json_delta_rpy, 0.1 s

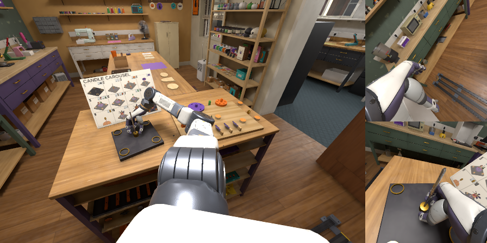R 414 -625 56, -6 37 -93, 98 20 1, 22, tips 15 21 124, 15 73 125, 6 43 74, -10 40 66, -21 39 59. L 555 313 248, 0 0 -100, -100 0 0, 96, tips 15 12 123, 21 -106 124, 4 -106 125, -13 -107 122, -28 -104 102. Base. Head -81 37. Camera 64 -86 576, 13 -78 -61, -99 -16 0

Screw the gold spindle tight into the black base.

{"right": {"position": {"x": 0.3, "y": -0.1, "z": -1.9}, "rotation": {"roll": -0.1, "pitch": 0.2, "yaw": 6.0}}}
